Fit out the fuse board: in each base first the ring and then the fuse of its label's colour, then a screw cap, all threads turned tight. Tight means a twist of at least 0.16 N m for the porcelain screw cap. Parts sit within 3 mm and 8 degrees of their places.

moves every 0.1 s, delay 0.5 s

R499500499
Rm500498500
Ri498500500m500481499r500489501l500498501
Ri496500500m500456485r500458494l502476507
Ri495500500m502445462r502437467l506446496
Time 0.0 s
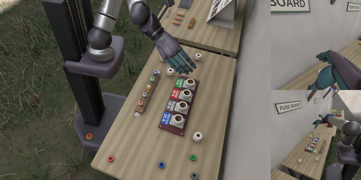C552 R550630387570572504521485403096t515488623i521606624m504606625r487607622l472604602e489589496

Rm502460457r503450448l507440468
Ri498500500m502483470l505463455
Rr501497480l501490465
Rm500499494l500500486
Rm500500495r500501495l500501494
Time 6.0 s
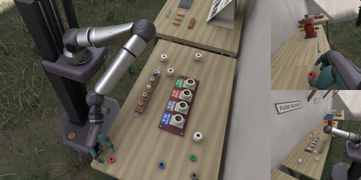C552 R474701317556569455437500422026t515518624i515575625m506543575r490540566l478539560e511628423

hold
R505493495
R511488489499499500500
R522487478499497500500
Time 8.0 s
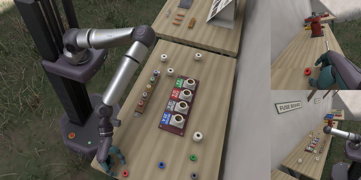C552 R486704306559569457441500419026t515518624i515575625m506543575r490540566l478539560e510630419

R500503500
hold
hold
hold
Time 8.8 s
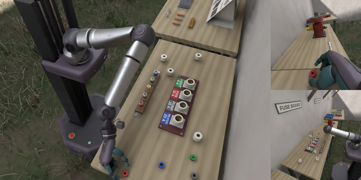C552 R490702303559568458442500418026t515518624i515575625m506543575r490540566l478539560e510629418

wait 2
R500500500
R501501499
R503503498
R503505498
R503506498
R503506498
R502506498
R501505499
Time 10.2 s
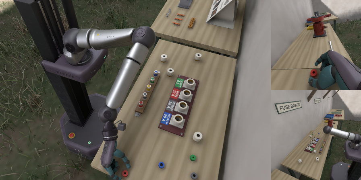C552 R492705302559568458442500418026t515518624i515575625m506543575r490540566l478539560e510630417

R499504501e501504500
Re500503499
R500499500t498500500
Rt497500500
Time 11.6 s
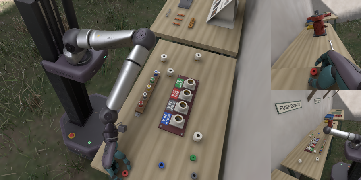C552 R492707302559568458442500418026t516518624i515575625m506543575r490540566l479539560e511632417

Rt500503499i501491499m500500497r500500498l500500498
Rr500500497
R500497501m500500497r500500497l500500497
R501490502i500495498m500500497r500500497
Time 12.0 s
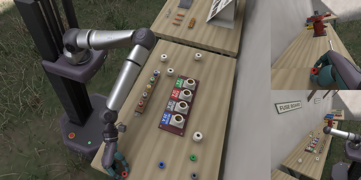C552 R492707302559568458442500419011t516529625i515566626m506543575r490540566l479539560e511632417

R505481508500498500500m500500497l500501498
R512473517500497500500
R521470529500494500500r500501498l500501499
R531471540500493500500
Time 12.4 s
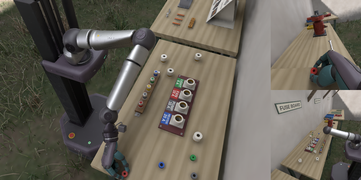C552 R492707302559568458442500419010t516529624i516564626m506543573r490540565l479539559e511632417

R536475548500491500500
R540480553500490500500
R541484555500490500500
R542487556500489500500
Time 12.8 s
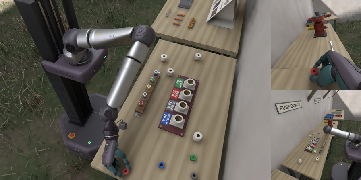C552 R493703304560569458443500418010t516529625i515563625m506544569r490540562l479540556e510628419

R542489556500489500500
R542491556500489500500e492495560
R543492556500489500500e489498559
R543494557500490499500
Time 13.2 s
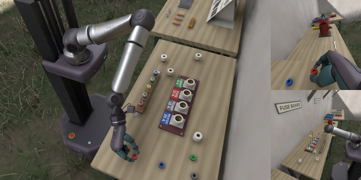C552 R503695317563569464450500413010t516529625i515563625m506543569r490541561l478541555e509619434

R543495557500490499500e484502557
R542495556500489499500e483503554
R543496556500489500500
R543497556500489500500
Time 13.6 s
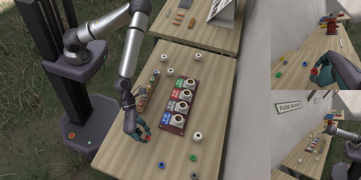C552 R516691336566569471460499408010t516529625i515563625m506543569r490541561l478541555e507615452

R543498556500489500500
R543499556500489500500e477501539
R543500556500489500500e477501535
R543501556500489500500e478500531
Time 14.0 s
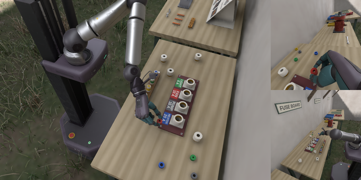C552 R530689354570568478471499404010t516529625i515563625m506543569r490541561l478541555e502615470

R541502555501490499500
R539503551501490499500
R533506544500492500500
R525509533500493500500
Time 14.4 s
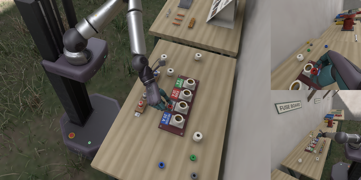C552 R543688372571569486482499402010t516529625i515563625m506543569r490541561l478541555e494615483

R516512521
R508511511e502518509
R502509504e502517509
R500505501
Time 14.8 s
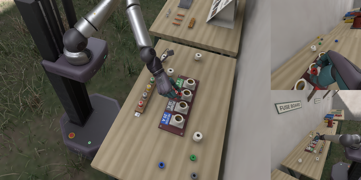C552 R556689390573568494493499400010t516529625i515563625m506543569r490541561l478541555e488615492

hold
hold
hold
hold
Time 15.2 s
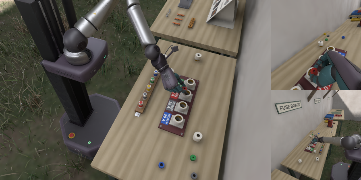C552 R562692399573569499499499400010t516529625i515563625m506543569r490541561l478541555e486618496

hold
R498499499
hold
hold
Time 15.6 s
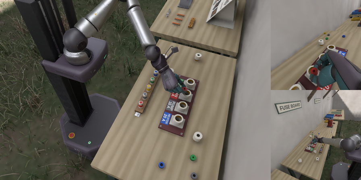C552 R563694400573569499499499400010t516529625i515563625m506543569r490541561l478541555e486621497

R499502498501500506500
R500504498502500511500
R501504498502500511500
hold
hold
R499500500
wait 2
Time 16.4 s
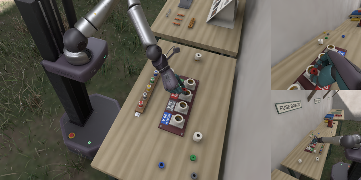C552 R562695399568573499499500400010t516529625i515563625m506543569r490541561l478541555e487616494

R499499499
R499498499
hold
hold
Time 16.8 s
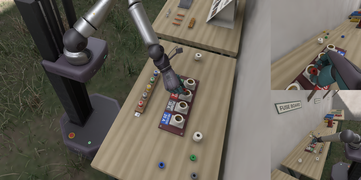C552 R563696399565576500499501400010t516529625i515563625m506543569r490541561l478541555e487608487

hold
hold
R499500500
hold
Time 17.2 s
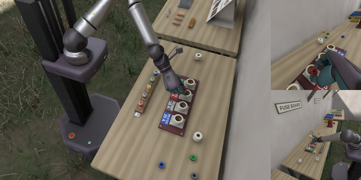C552 R563695399565576500499501400010t516529625i515563625m506543569r490541561l478541555e487608487

hold
R499500500
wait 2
Rt500503500i500498500
Rt500499500i500499500
Rt500498500i500502500
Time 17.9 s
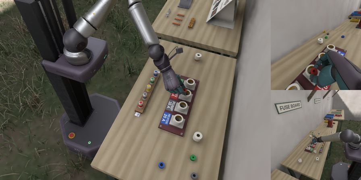C552 R563695399565576500499501400010t516529625i515563625m506543569r490541561l478541555e487608487

Rt500496500i500504500
hold
hold
hold
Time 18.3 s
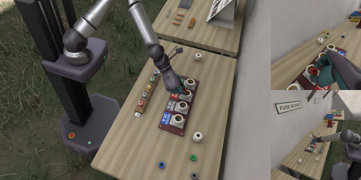C552 R563696399565576500499501400010t516528625i515563625m506543569r490541561l478541555e487608487

hold
Ri499501500
hold
hold
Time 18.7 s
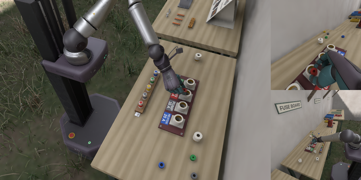C552 R563696399565576500499501400016t516525625i515566625m506543569r490541561l478541555e487608487

Ri500502500
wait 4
R498499500
Ri499500499
hold
Ri500499500
Rt500501500i500500501m500500502r500500502l500500502
Rr500500503l500499503
R499500500m500501503
Rm500500502r500500502l501499502
Rm500500502r500500502
Rt499507500i500494500m500500503r500499502l500500501
Rl500500501
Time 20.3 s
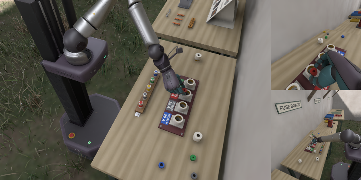C552 R562696399565576500499501400017t515524625i515568625m506543570r490541562l478540556e487608487

Rt500507500i501493500
Rt501505498i501494498m500500499
R499500500m500500497r500501498l500500498
R499498500r500500497
R499497499t500505499m500500497r500500497l501500497
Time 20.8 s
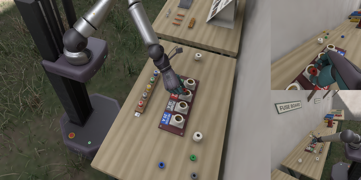C552 R562696399565576500499501400014t515526625i515568626m506543573r490540565l479539559e487608488

R501495498m500500497r500500497
R504495496
R507495495r500501499l500501498
R508496494
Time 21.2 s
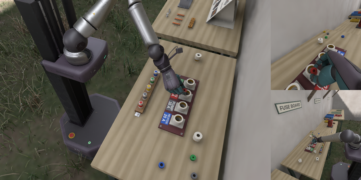C552 R563696399565576500499501400009t515530624i516564625m506544572r490540565l479539559e487608488

R506497495
R504498496
hold
hold
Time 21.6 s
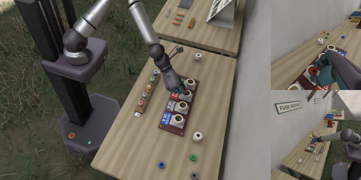C552 R563695399565576500499501400010t515529625i516564625m507544569r490540561l479539556e487607486

hold
hold
R498503499501500496500
R498505499502500493500
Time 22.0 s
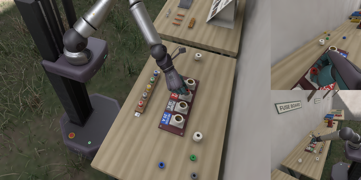C552 R566694398565576500499501400010t515529625i515564625m507544569r491541561l479540555e488605483

hold
R499502500501500495500
hold
hold
hold
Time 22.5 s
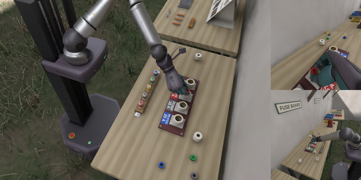C552 R566694397566575500499501400010t515529625i515564625m507544569r491541561l479540555e488606484

hold
hold
R498499499
hold
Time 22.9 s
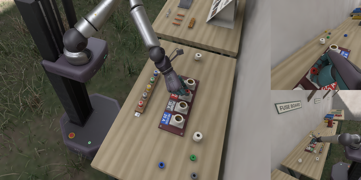C552 R566695398570572501499503400010t515530625i515564625m507544569r491541561l479540555e489614489

hold
hold
hold
R499500499t502505499m500500499r499500499
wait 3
R499499500
R498498500
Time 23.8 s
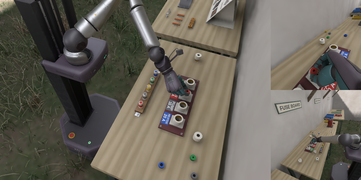C552 R566695397570572501499502400010t515530625i515564625m507544569r491541561l479540555e489615490

hold
hold
Rt499506499
hold
hold
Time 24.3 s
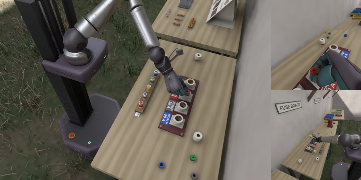C552 R566695397570572501499502400010t516529625i515564625m507544568r490541560l479540555e490615490

Rt500502499i500498500
Rt501500500i500499500
Rt501497500i500502500
Rt501496500i500503500
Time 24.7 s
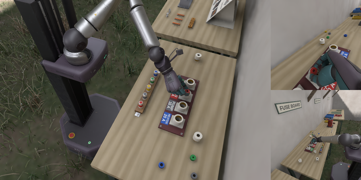C552 R566695397570572501499502400009t516530625i515564625m507544568r490541560l479540555e489614490

hold
Rt500498500i500501500m500500502r500500502l500500501
Rl500500502
Rt499500500i500501500m500500502r500499503
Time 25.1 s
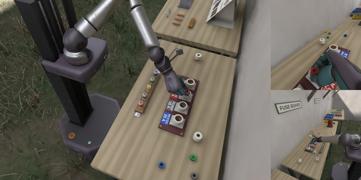C552 R566695397570572501499502400010t515529625i515565626m507544568r490541560l479540555e489614490

Rm500500502r500499503l500500502
Rm500500502r500500502
Rm500500502r500500502l500500502
Rm500500502
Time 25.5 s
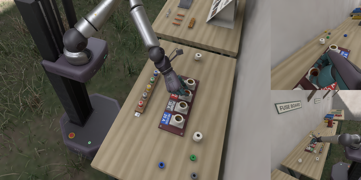C552 R566695397570572501499502400015t516526625i515568626m507544568r490541560l479540555e489614490

Rm500500502
Rm499500502l501499501
hold
R499495497t500493500i500507500m500500501
R498487493
R497482479500502500500
R495483459499504499500
R493487441499505499500
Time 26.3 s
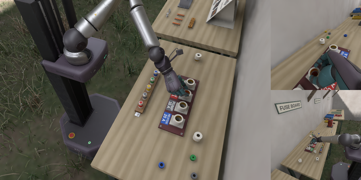C552 R566695397570572501499502400016t515525625i515569626m506543573r490540566l478540559e489614490

R491492430499506499500
R491495426499506499500
R490497425499506499500e528509449
R490499425499506499500
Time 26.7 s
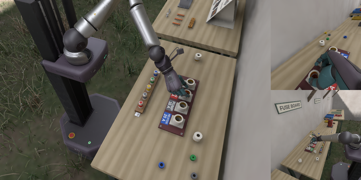C552 R565692394570572501498502400026t515519625i515575626m506543574r490540566l479539559e489612488

R490501425500506498500
R490502425500507498500
R490504425499507499500
R491505425499507499500
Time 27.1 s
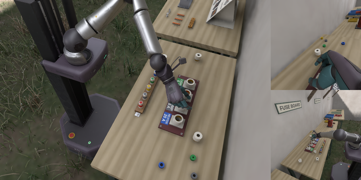C552 R564689373570571496492502400026t515519625i515576626m506543574r490540566l479539559e497612476

R491506425499507499500
R491508426499506499500
R490510426499506498500
R490513429499506498500
